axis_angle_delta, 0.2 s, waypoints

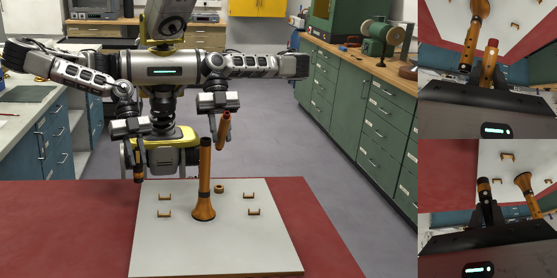R 439 -106 152, 61 17 -77, -25 97 1, 20. L 496 114 235, 62 1 -79, 0 100 2, 25. Camera 1434 -117 643, -90 19 -39, 19 98 3

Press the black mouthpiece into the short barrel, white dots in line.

right position: 0.0 0.1 0.0; rotation: -0.67 -0.23 -0.70 0.7; gripper: 0.0
left position: 0.8 -3.7 6.5; rotation: 0.01 -0.99 0.11 24.3; gripper: 0.0
